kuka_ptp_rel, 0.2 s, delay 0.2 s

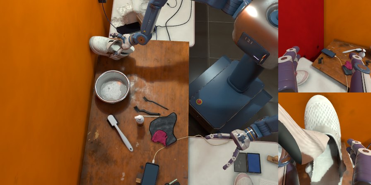R joints 121 45 96 -155 -45 -129, 590 -598 145, 54 -62 -57, -70 -71 10, 117, tips 0 -67 147, 12 67 147, -12 67 147. L joints 141 25 128 -27 56 74, 626 230 311, 92 -25 -29, -27 -96 -5, 126, tips 0 75 145, 12 -74 147, -12 -74 147. Torso joints 747. Camera 992 173 1576, -21 -29 -93, -76 65 -3

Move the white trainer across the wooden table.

R: PTP_REL {A1 -2.06, A2 -0.80, A3 -2.85, A4 0.01, A5 1.79, A6 1.07}
R: GRIP(111.1)
R: SET_thumb({thumb_x 0.0, thumb_y 0.4, thumb_z 0.5})
R: SET_index({index_x 0.0, index_y -1.6, index_z 0.4})
R: SET_middle({middle_x 0.0, middle_y -1.5, middle_z 0.4})
L: PTP_REL {A1 0.05, A2 0.07, A3 0.06, A4 -0.01, A5 0.01, A6 -0.07}
